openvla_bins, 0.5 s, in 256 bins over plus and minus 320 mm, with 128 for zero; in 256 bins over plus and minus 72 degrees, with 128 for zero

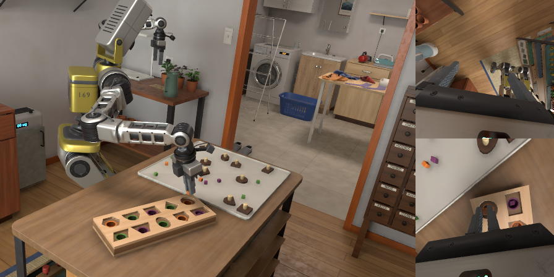R -58 168 1235, 9 86 51, 58 37 -72, 12. L -287 -447 2130, -13 92 36, 37 39 -84, 110. Base. Camera 690, 13 -92 -36

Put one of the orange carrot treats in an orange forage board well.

127 131 128 128 127 128 0 128 128 128 128 128 128 255 128 128 128
